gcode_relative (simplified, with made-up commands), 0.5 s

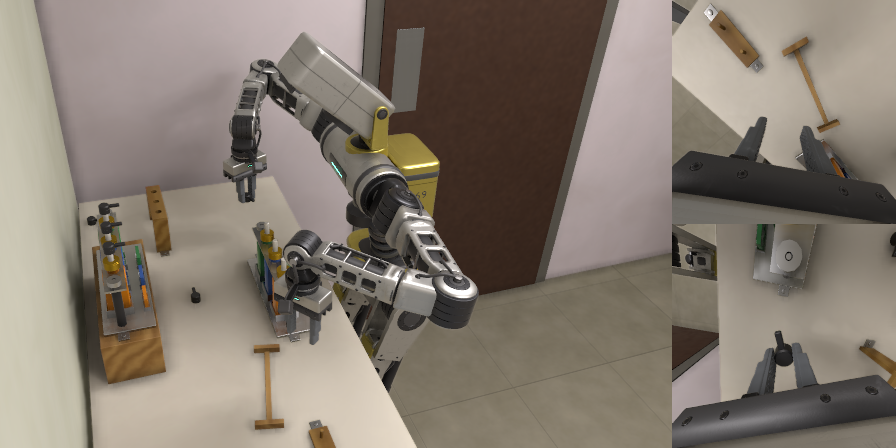R 289 -231 1009, 0 -1 -100, 92 40 -1, 23. L 300 344 1023, 0 1 -100, 60 -80 -1, 47. Base. Camera 600 1325 1983, -29 -78 -56, -95 33 3

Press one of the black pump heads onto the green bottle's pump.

T1 G91 G1 X-3.4 Y95.2 Z43.7 A-0.3 B0.0 C38.4 S11.9
